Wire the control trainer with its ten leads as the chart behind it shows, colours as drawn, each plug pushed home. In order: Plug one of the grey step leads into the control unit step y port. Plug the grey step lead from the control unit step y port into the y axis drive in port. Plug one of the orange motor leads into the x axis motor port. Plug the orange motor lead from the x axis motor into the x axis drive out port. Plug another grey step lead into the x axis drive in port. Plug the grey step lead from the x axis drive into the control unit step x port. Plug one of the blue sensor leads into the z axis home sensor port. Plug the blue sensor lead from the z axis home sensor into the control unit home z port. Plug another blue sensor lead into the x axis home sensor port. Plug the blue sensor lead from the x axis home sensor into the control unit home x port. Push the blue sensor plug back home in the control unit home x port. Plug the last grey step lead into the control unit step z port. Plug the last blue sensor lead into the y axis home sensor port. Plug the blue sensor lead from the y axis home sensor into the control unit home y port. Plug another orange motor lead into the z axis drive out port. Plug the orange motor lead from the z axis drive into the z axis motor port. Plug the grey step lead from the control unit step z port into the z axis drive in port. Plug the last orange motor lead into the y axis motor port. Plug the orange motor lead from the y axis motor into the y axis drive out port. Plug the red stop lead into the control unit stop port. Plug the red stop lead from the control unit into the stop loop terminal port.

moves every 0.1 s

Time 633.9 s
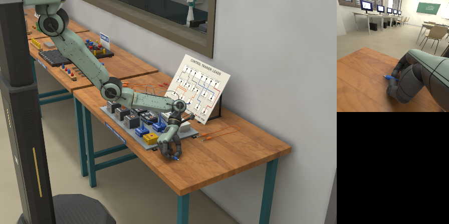C526 R510768672526588460425492435000t523541629i525566631m508554577r487551569e434697716

R500491500t500507497i501493496m500500498r500501498
R500490500t500506498i501494497
R500490500
R500491500
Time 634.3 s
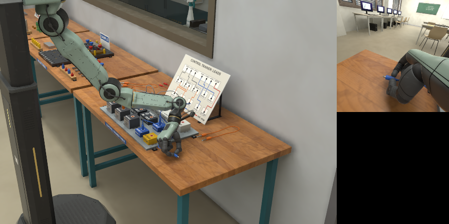C526 R510764672525588460425492435000t522541629i525566631m508554576r487551567e433698716

R500493500
R500495500
hold
hold
